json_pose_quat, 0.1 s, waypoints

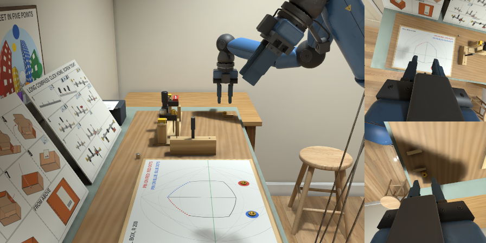R 444 -443 74, 0 0 -100, 100 -2 0, 32. L 457 257 320, 59 0 -81, 0 -100 0, 40. Base. Camera 574 1010 475, 3 -95 -32, -100 -3 -1
{"right": {"position": [0.444, -0.443, 0.074], "rotation": [0.001, -0.714, -0.700, 0.000], "gripper": 0.032}, "left": {"position": [0.457, 0.257, 0.320], "rotation": [0.001, 0.950, 0.002, 0.311], "gripper": 0.040}, "base": [0.000, 0.000, 0.000]}

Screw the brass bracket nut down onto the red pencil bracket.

{"right": {"position": [0.442, -0.444, 0.061], "rotation": [0.001, -0.711, -0.703, 0.001]}, "left": {"rotation": [0.000, 0.950, -0.002, 0.312]}}
